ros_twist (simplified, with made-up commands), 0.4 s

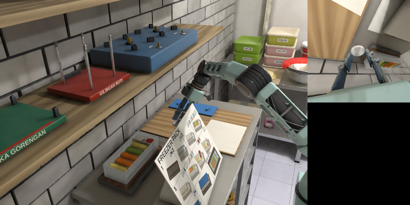R 649 -164 136, 38 33 -87, -63 78 2, 48. Base. Camera 168 881 825, 45 -77 -46, -87 -48 -5

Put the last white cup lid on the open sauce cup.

twist: {linear: {x: 0.095, y: 0.217, z: 0.031}, angular: {x: -0.02, y: 0.00, z: 0.18}}
gripper: {position: 0.038}
cmd_vel: {linear: {x: 0.000, y: 0.000}, angular: {z: 0.000}}
